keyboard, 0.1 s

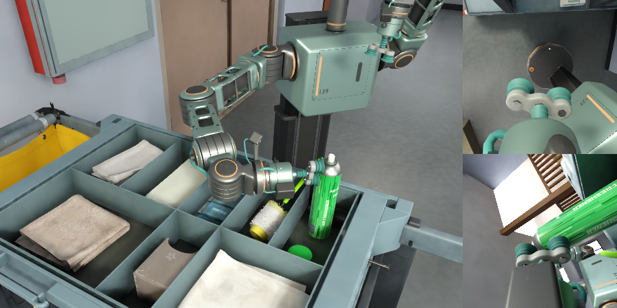R 179 471 661, 99 -2 10, -2 93 37, 40. L 382 353 1009, -12 99 0, -68 -9 73, 40. Camera 1665, 0 54 84, 100 0 0

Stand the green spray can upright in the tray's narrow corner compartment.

R> a2 r1
